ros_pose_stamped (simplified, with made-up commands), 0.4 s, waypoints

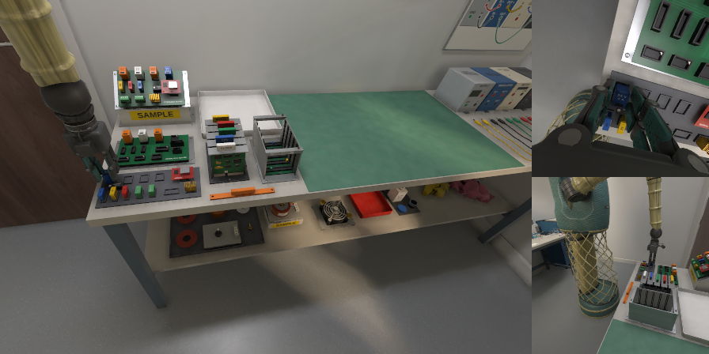R 652 -61 50, 0 0 -100, 13 -99 0, 29. Base. Camera 112 -412 580, 69 -13 -71, -9 -99 9
pose: {position: {x: 0.6520, y: -0.0609, z: 0.0501}, orientation: {x: 0.998, y: 0.066, z: 0.000, w: 0.001}}
gripper: {position: 0.0291}
base: {forward: 0.0000, left: 0.0000, turn_left: 0.000}

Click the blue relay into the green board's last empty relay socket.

pose: {position: {x: 0.6522, y: -0.0609, z: 0.0500}, orientation: {x: 0.998, y: 0.066, z: 0.000, w: 0.002}}
gripper: {position: 0.0121}
base: {forward: 0.0001, left: 0.0000, turn_left: 0.000}
